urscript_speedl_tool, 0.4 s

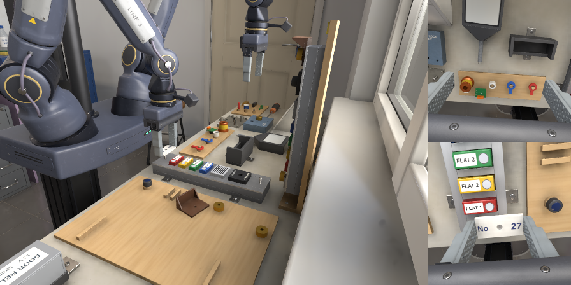R -123 312 675, 0 100 -1, -43 -1 -90, 57. L 126 146 876, 0 100 0, -43 0 -90, 110. Base. Camera 1149, 1 40 92, 100 -3 0

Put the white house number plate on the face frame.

speedl(in_tool([-0.047, -0.056, 0.041, 0.00, 0.00, 0.00]), a=5) # right
rq_move(146) # right
speedl(in_tool([0.000, -0.001, 0.000, 0.00, 0.00, 0.00]), a=5) # left
rq_move(0) # left
set_base([0.000, 0.000, 0.000])
